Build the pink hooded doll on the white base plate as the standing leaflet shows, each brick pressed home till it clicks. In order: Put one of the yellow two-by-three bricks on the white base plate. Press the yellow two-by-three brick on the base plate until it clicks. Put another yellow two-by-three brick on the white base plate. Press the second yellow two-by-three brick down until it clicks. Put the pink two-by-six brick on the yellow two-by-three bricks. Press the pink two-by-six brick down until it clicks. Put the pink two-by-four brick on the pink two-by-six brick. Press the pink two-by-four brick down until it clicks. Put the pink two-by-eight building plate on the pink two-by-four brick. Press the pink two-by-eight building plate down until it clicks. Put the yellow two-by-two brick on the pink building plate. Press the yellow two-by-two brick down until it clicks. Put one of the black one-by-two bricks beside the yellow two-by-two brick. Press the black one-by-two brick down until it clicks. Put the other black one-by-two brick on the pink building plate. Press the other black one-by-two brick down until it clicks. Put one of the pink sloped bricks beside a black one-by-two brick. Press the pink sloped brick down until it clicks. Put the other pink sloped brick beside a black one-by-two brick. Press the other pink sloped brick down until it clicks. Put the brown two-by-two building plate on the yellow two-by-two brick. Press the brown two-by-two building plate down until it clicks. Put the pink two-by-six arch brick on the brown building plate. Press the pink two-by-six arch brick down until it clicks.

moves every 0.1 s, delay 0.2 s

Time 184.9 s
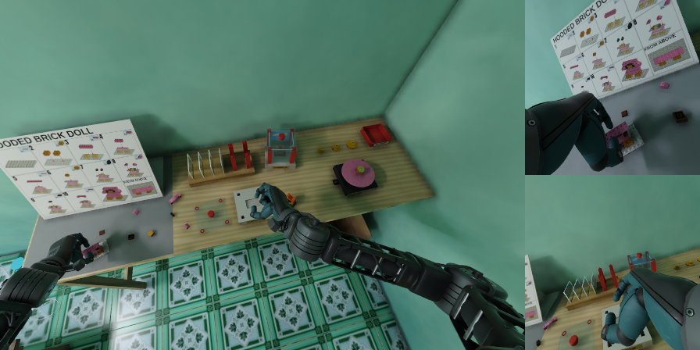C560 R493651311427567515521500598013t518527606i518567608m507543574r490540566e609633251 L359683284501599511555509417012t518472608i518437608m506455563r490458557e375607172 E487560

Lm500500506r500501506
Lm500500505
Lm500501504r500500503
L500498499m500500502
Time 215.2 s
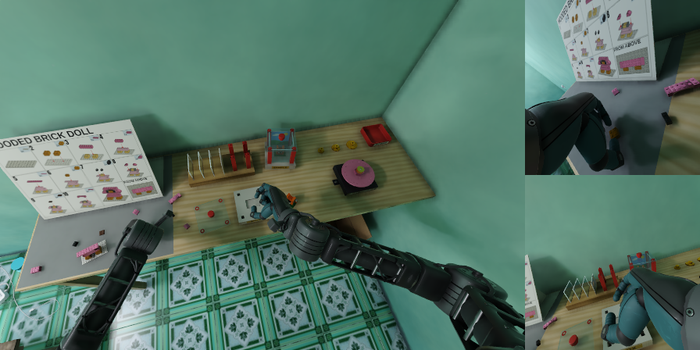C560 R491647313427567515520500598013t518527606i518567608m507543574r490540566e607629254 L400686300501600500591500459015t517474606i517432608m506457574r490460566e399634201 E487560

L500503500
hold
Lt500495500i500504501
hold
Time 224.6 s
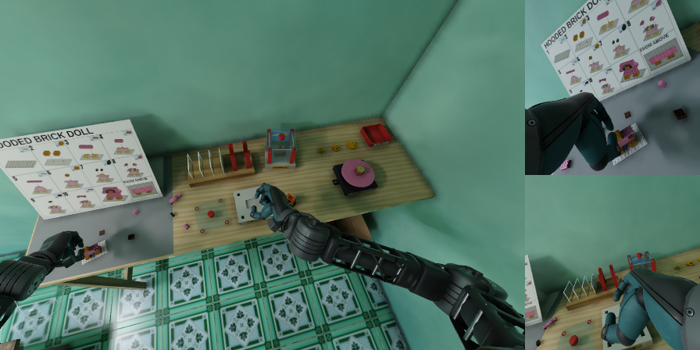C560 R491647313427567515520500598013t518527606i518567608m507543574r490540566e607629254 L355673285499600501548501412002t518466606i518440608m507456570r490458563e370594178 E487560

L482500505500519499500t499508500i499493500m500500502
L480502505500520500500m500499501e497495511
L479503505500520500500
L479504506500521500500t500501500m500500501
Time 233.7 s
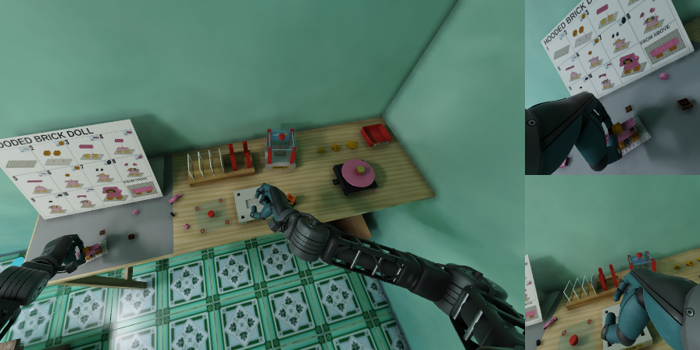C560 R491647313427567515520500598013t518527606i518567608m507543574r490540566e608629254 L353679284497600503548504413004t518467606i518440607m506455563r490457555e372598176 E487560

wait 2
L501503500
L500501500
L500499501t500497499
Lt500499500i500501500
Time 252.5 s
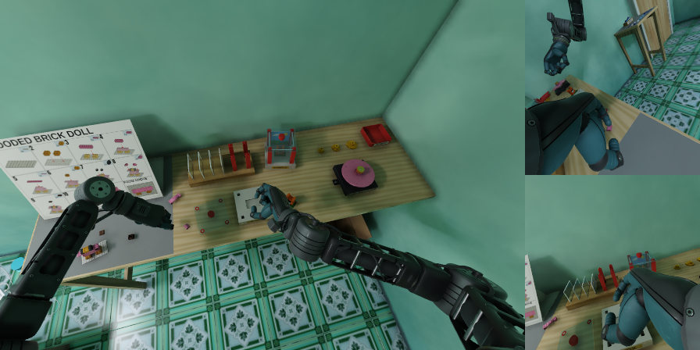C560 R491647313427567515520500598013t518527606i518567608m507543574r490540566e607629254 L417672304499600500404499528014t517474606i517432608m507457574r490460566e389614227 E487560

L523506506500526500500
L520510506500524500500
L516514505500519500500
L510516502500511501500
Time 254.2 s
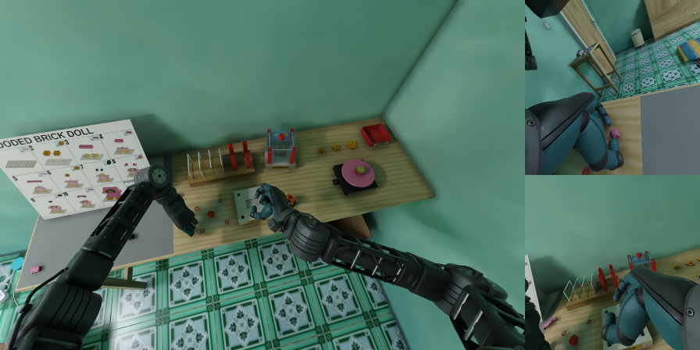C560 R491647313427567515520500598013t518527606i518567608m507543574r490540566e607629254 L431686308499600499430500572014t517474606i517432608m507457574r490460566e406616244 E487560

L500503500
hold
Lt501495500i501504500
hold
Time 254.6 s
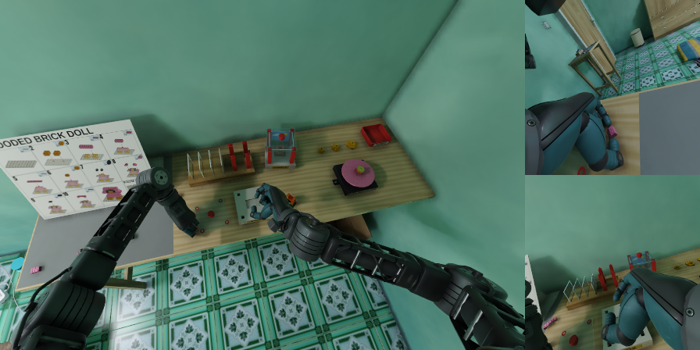C560 R491647313427567515520500598013t518527606i518567608m507543574r490540566e607629254 L431688308500600500430500572014t517474606i517432607m507457574r490460566e407616245 E487560

Li500504500
Li500504500
Li500504501
Lt500499501i500504501
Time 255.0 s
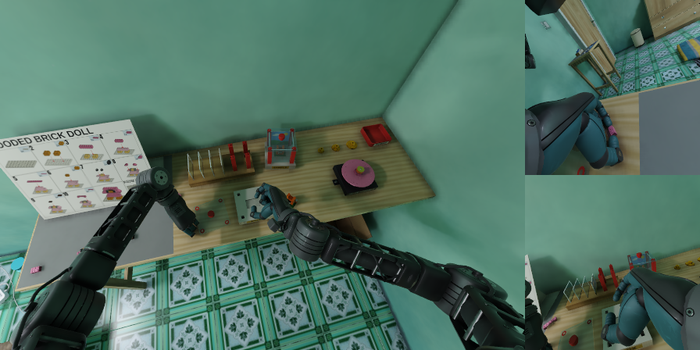C560 R491647313427567515520500598013t518527606i518567608m507543574r490540566e607629254 L431688308499600500430500572007t518469606i518437607m507457574r490460566e407616245 E487560

Lt500498500i501504500
Li501505500
Lt500499499i500501499
Lt500497498i500503498m500500498r500500497
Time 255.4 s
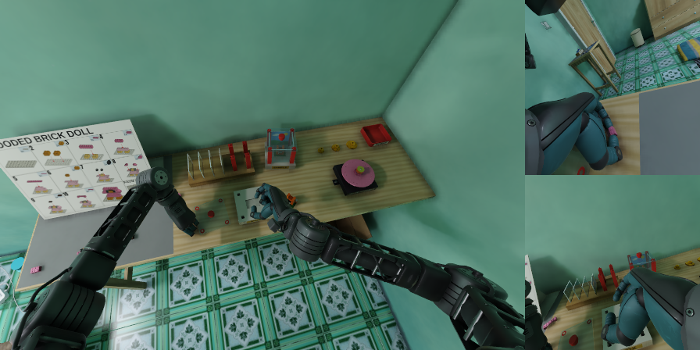C560 R491647313427567515520500598013t518527606i518567608m507543574r490540566e607629254 L431688308500600500430500572005t518468607i518440608m507457574r490460566e407616245 E487560

Lt500495498i500504498m500500497
Lt501496498m500500497r500500497
Lt501495498i501505498m500500497r500500497
Lm500500497r500500497
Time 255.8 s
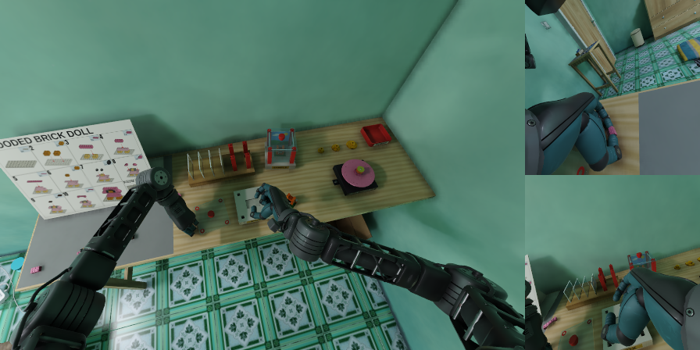C560 R491647313427567515520500598013t518527606i518567608m507543574r490540566e607629254 L431688307499600499430500572004t518467606i518440607m507457571r490460563e407616245 E487560

Lm500500497r500500497
L500499500
L500493500m500500497r500499497
L500487500500498500500e491495497
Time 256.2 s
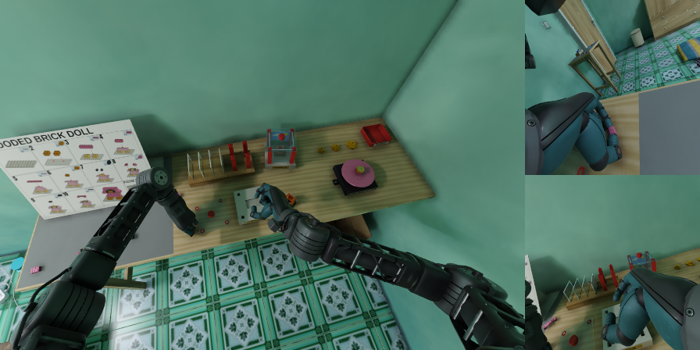C560 R491647313427567515520500598013t518527606i518567608m507543574r490540566e607629254 L431688307499600499430500572004t518467606i518440607m507457568r490460560e407616245 E487560

L499488500500489502500
L497495499500479505500m500500497r500499498
L494502498499470507500
L491506498499465508500
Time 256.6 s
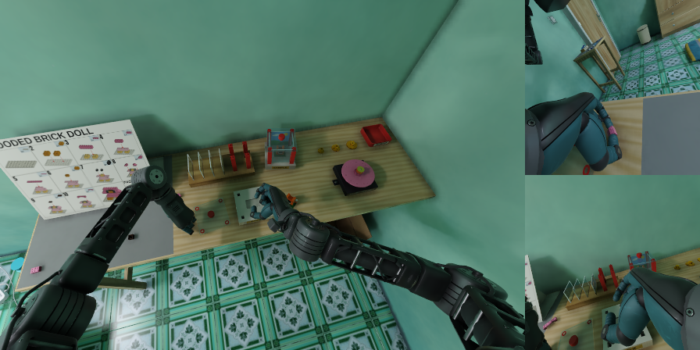C560 R491647313427567515520500598013t518527606i518567608m507543574r490540566e608629254 L430684307496600499420497559004t518467606i518440607m507457565r490459557e402616241 E487560

L486506499499462507500m500499499r500499499
L481505499499462506500
L476504497498462505500
L473502496498462505500
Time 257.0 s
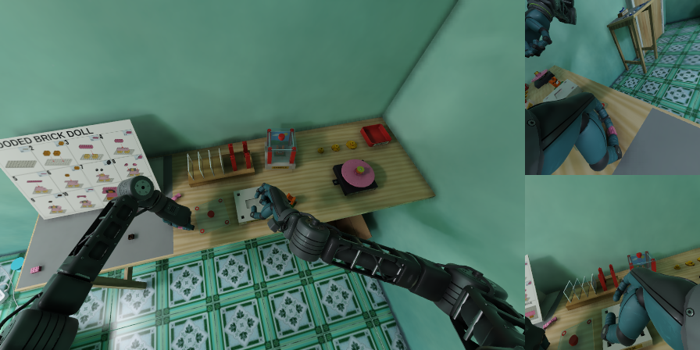C560 R491647313427567515520500598013t518527606i518567608m507543574r490540566e607629254 L424686307487599492401488509004t518467606i518440607m507456563r490457556e395618230 E487560

L468501495499462504500
L465499494499461503500
L461498492499461503500e478490467
L458496491500462503500
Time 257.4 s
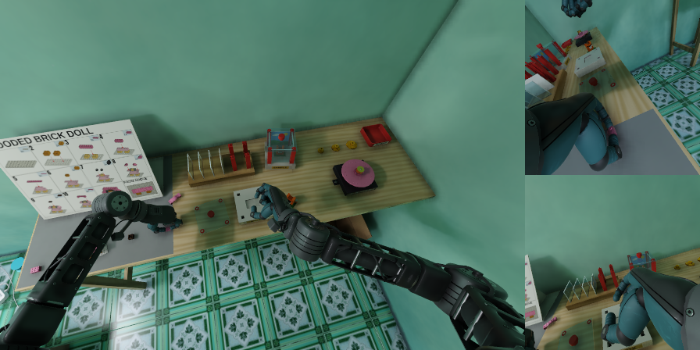C560 R491647313427567515520500598013t518527606i518567608m507543574r490540566e608629254 L411687304489598483413482454004t518467606i518440607m507456563r490457555e387618217 E487560

L454493488501462502500
L452492486502462502500
L450490484503463502500
L450487482504464502500
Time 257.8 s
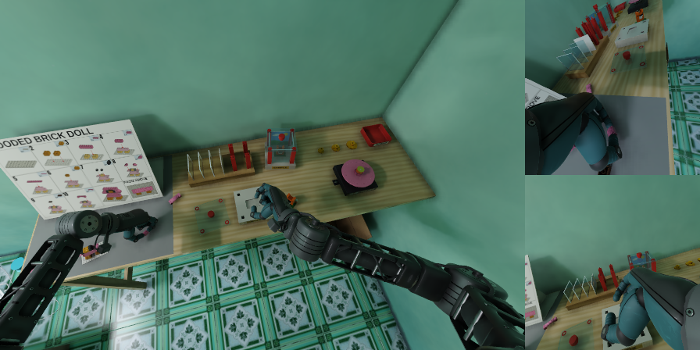C560 R491647313427567515520500598013t518527606i518567608m507543574r490540566e608629254 L391684299496598480453480414004t518467606i518440607m507456563r490457555e378612202 E487560

L451485480505466502500
L452484480506469503500
L453482479506471503500
L455481478506472503500
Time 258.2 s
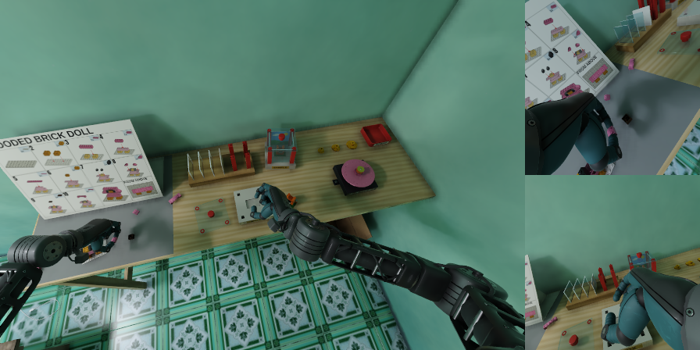C560 R491647313427567515520500598013t518527606i518567608m507543574r490540566e608629254 L370677291502599487502487401004t518467606i518440607m507456563r490457555e371600187 E487560

L460485480506476502500
L468491483506481502500
L482503490504488501500
L493512496
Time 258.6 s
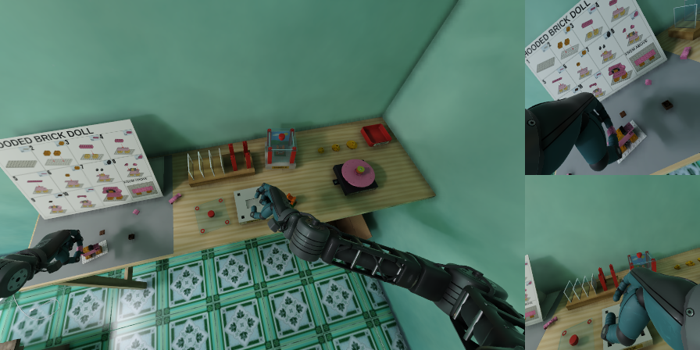C560 R491647313427567515520500598013t518527606i518567608m507543574r490540566e608629254 L353671283501600497537497407004t518467606i518440607m507456563r490457555e367583180 E487560

L499511499
L500504500500500501500
hold
hold
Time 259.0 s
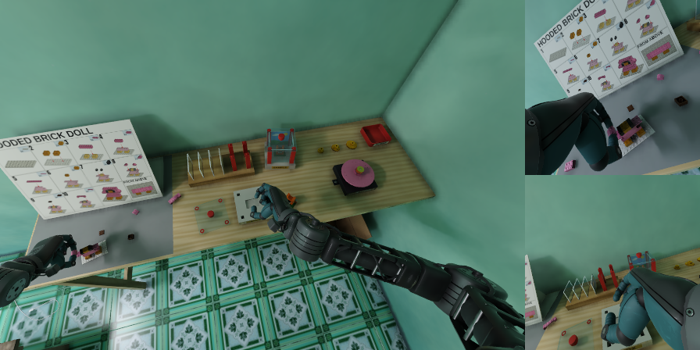C560 R491647313427567515520500598013t518527606i518567608m507543574r490540566e607629254 L351674282501600498540498409004t518467606i518440607m507456563r490457555e367585179 E487560

hold
hold
hold
hold
hold
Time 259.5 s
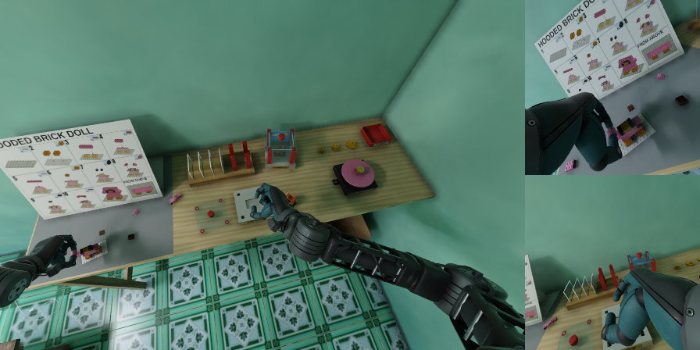C560 R491647313427567515520500598013t518527606i518567608m507543574r490540566e607629254 L351674282501600498541498409004t518467606i518440607m507456563r490457555e367585179 E487560

L501503500
L501505499501500500500
L500506499
L499506500501500499500
L499505501
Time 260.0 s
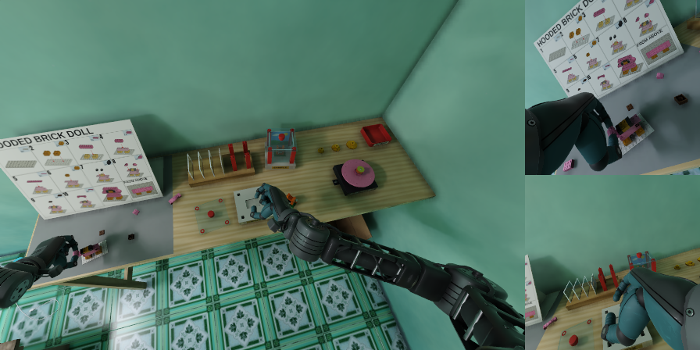C560 R491647313427567515520500598013t518527606i518567608m507543574r490540566e607629254 L351676282501600499541499409004t518467606i518440607m507456563r490457555e367587179 E487560

L500504501
L500504502
L500503502
L500501502
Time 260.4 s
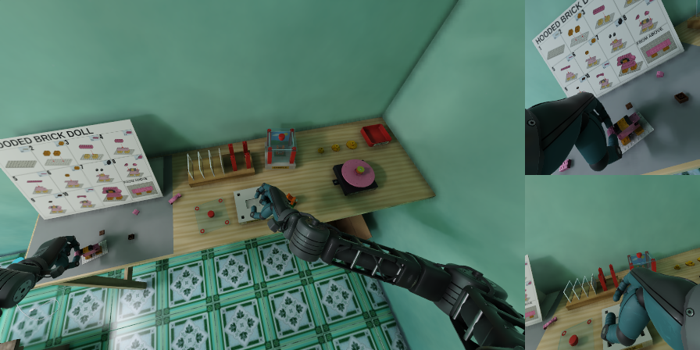C560 R491647313427567515520500598013t518527606i518567608m507543574r490540566e607629254 L351678282502600500541499409004t518467606i518440607m507456563r490457555e368589179 E487560

L500501501
hold
L500502500
hold
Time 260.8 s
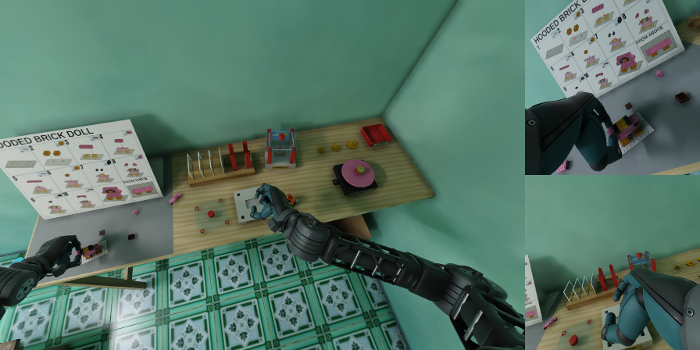C560 R491647313427567515520500598013t518527606i518567608m507543574r490540566e608629254 L351679283501600500541499409004t518467606i518440607m507456563r490457555e368590179 E487560

L501502500
hold
hold
L501502499
hold
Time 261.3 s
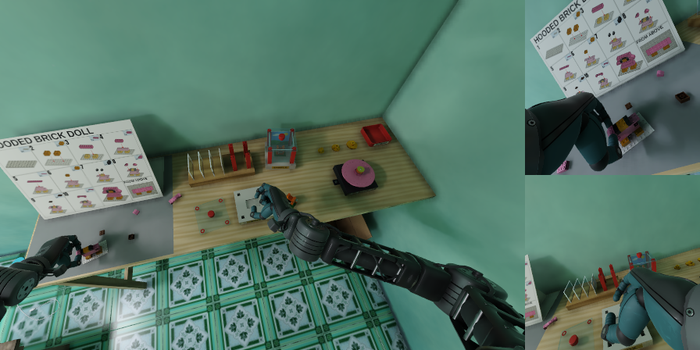C560 R491647313427567515520500598013t518527606i518567608m507543574r490540566e608629254 L351679283501600500541499409004t518467606i518440607m507456563r490457555e368591179 E487560

L501501500
L501500500t500496499i500504499m500499500
L501499500t500499500i500501500m500499500
Lt500501500i500499500m500501500
L500500500t500504501i500497499m500501500
Lt500504500i500497500
Li500498500
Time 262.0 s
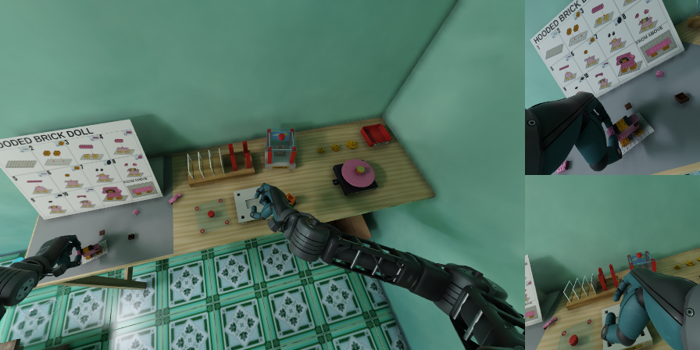C560 R491647313427567515520500598013t518527606i518567608m507543574r490540566e607629254 L351679283502600500541499409006t518468606i518439607m507456563r490457555e368590179 E487560

Lt500501499i500498500m500500504r500501503
Lm500500506r500502506
Lm500501507r500502508
L500496500m500500506r500502506
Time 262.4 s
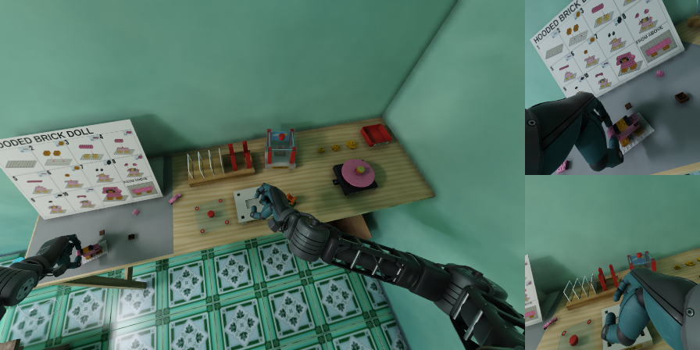C560 R491647313427567515520500598013t518527606i518567608m507543574r490540566e607629254 L351679283501600500541499409010t518471606i518436607m507456566r490458558e368590179 E487560

L501493500500499500500t500495501i500504501m500500506r500501505
L500491500500498501500r500500503
L500491500501496501500i500504500
L501495500501495501500i500504500
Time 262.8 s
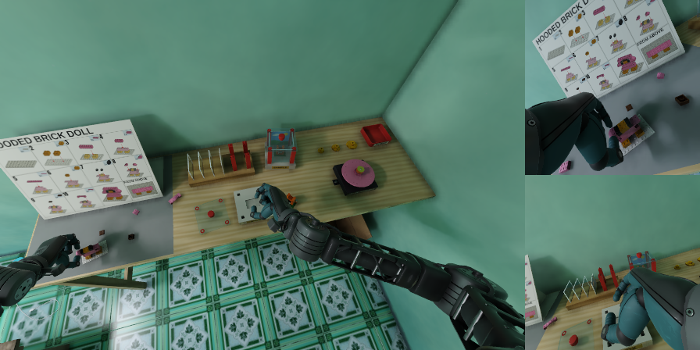C560 R491647313427567515520500598013t518527606i518567608m507543574r490540566e607629254 L351676283501600500542499409006t518468607i518438608m507457574r490460565e368588179 E487560

L500499499500495501500t499498500
L501501500i500503500
L501503500500499500500t500497500
L500505499t500500499i500503499m499500499r500500499
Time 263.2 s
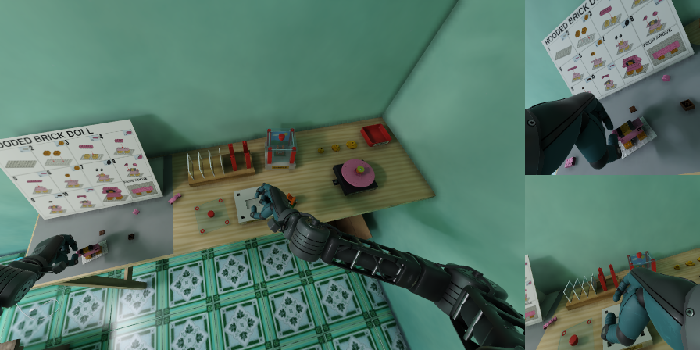C560 R491647313427567515520500598013t518527606i518567608m507543574r490540566e607629254 L351675283500600501547501412001t517465607i518442608m507457574r490460566e368588179 E487560

L500507498t500499499i500501500m499500500r499500500
L501508498i500502499r500500499
L502509496t501497498i501503499m500500497r500500498
L503511495t501495498i501504499r500500497
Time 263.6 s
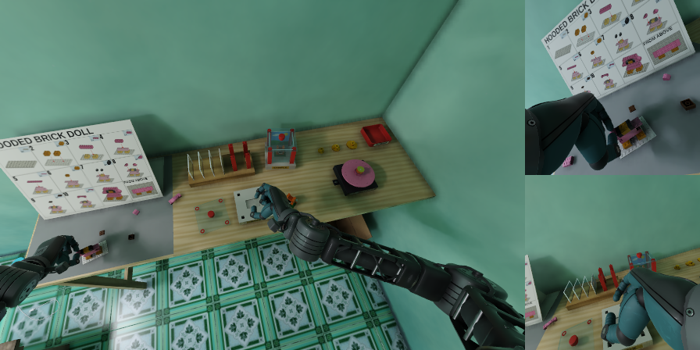C560 R491647313427567515520500598013t518527606i518567608m507543574r490540566e608629254 L351676283500600501548501412000t517465606i519444606m506457574r490460566e368590178 E487560

L503513495r500500497
Lm500500497r500500497
Lm500500497r500500497
hold
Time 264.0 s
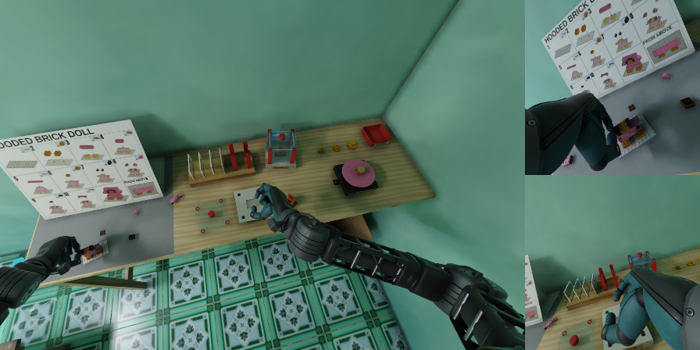C560 R491647313427567515520500598013t518527606i518567608m507543574r490540566e608629254 L352677283499600502548502412000t518464605i520447604m506457570r490460562e369590178 E487560

Lm500500497r500499497
hold
L504512495m500500497r500499497
L504513495
L504514494m500499497r500499498
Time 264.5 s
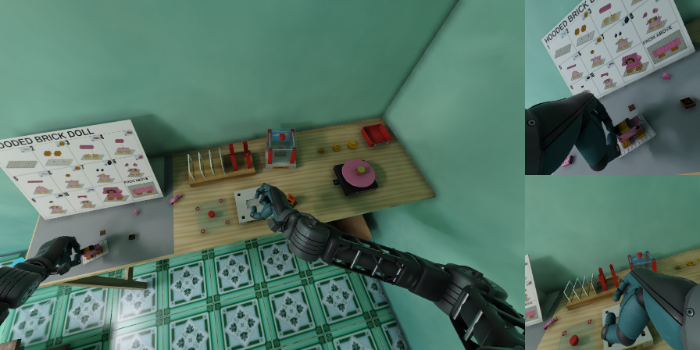C560 R491647313427567515520500598013t518527606i518567608m507543574r490540566e608629254 L352677283499600502548502412000t518464604i520447604m506456566r490459558e369590178 E487560

L504515494
hold
hold
L503509496
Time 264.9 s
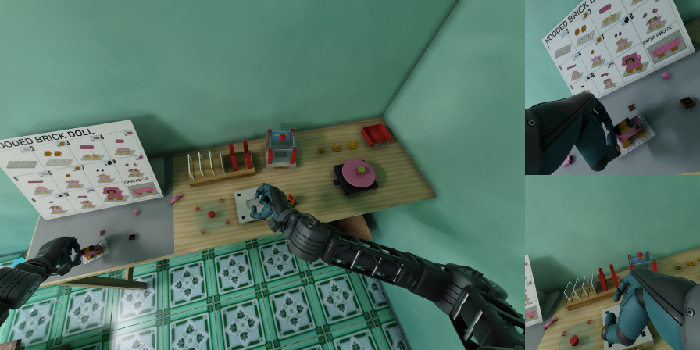C560 R491647313427567515520500598013t518527606i518567608m507543574r490540566e608629253 L352677282499600502548502412000t518464604i520447603m506455563r490458556e369590178 E487560

L502504497
L501499499
L500495501r500499500
L500493502t500499500i499498502m500500502r500500502
L500492502t500504501i499494502m500501507r500501505
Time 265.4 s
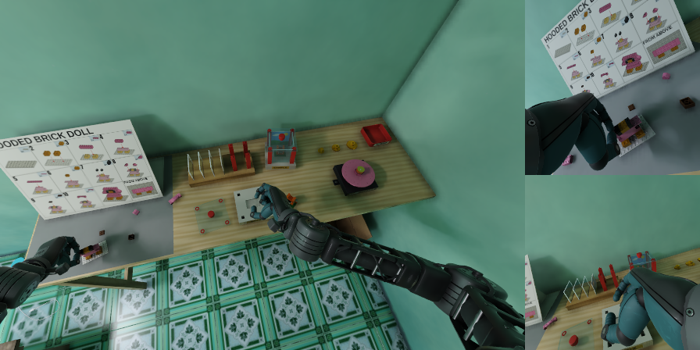C560 R493651311427567515521500598013t518527606i518567608m507543574r490540566e609633251 L353681280500600501547501412000t518462605i520448605m506455563r490458556e369593176 E487560

L501491503500502500500t499506502i498492502m500502508r500504508
L504490505500504500500i499493501m500500505r500502507
L511492514500510500500t500503501i499496501m500500502r500501505
L519495523500517500500t500506500i499494500m500500502
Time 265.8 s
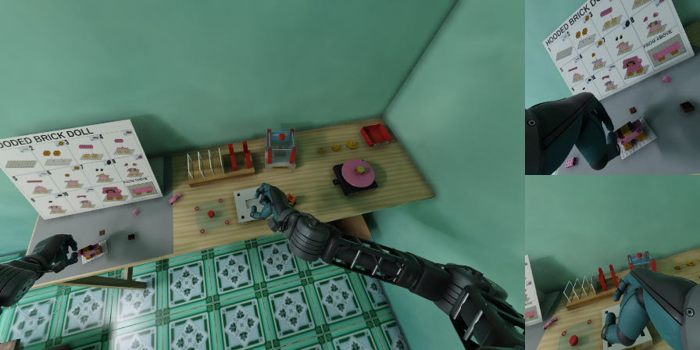C560 R491647313427567515520500598013t518527606i518567608m507543574r490540566e608629254 L352673283500600501546501411001t517465606i518441607m506457570r490460562e367587179 E487560

L526498531500522500500t500507500i499493500m500500502
L529500536500525500500m500500502
L531502538499527500500m500500502
L531504538499527500500m500500502
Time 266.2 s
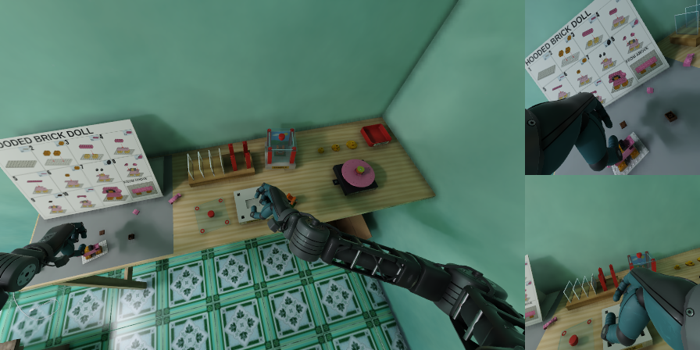C560 R491647313427567515520500598013t518527606i518567608m507543574r490540566e607629254 L361671294500600500521500402012t517472606i517434608m506457572r490460566e370596186 E487560

L531506537500527500500t500501500
L530508536500527500500
L526513530500523500500
L520517523500517500500
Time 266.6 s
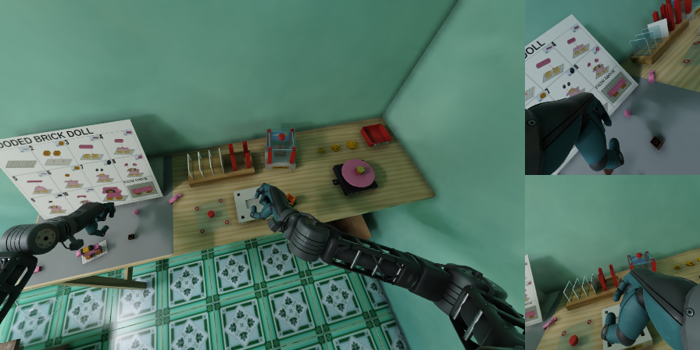C560 R491647313427567515520500598013t518527606i518567608m507543574r490540566e607629254 L374673310500600499481499402014t517474607i517432608m506457574r490460566e376608202 E487560

L511519512500510500500
L503516504
L499510500
hold
